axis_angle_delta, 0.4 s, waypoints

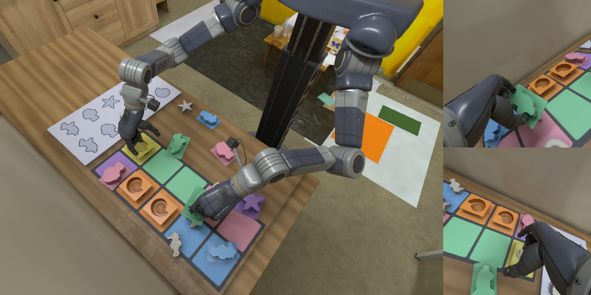R 605 -187 111, -22 23 -95, 96 -12 -25, 53, tips 16 0 125, 15 93 126, 6 43 74, -10 40 66, -21 39 59. L 647 96 120, 15 -30 -94, -95 22 -22, 32, tips 15 -14 124, 15 -77 125, 6 -44 63, -10 -42 56, -22 -41 51. Base. Camera 812 249 783, -45 -30 -84, -63 78 6

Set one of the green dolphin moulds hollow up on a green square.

right position: -0.2 6.5 3.4; rotation: 0.61 0.69 -0.39 17.8; gripper: 5.7; thumb: -0.1 -0.2 -0.1; index: 0.0 0.2 0.0; middle: 0.0 0.0 0.0; ring: 0.0 0.0 0.1; little: 0.0 0.0 -0.1
left position: -1.7 1.2 3.3; rotation: -0.89 -0.44 -0.08 17.2; gripper: 1.8; thumb: 0.1 -1.5 -0.2; index: 0.2 1.5 -0.2; middle: 0.0 0.0 0.0; ring: 0.0 -0.1 -0.1; little: 0.0 -0.1 0.0
